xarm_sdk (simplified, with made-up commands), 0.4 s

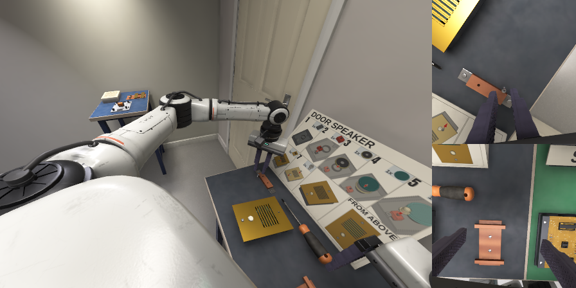R 325 -107 129, 0 0 -100, -51 -86 0, 128. L 543 239 53, 0 0 -100, -27 96 0, 23. Base. Camera 128 63 514, 53 58 -62, 73 -68 0
right.set_servo_cartesian([325.1, -106.7, 128.7, 179.9, 0.1, -30.5])
right.set_gripper_position(847)
left.set_servo_cartesian([543.4, 239.2, 52.8, 180.0, -0.2, -164.2])
left.set_gripper_position(150)
base.move(0.0, 0.0, 0.0)

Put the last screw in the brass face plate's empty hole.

right.set_gripper_position(850)
left.set_servo_cartesian([542.2, 239.0, 38.7, 180.0, -0.1, -164.2])
base.move(0.1, 0.0, 0.0)
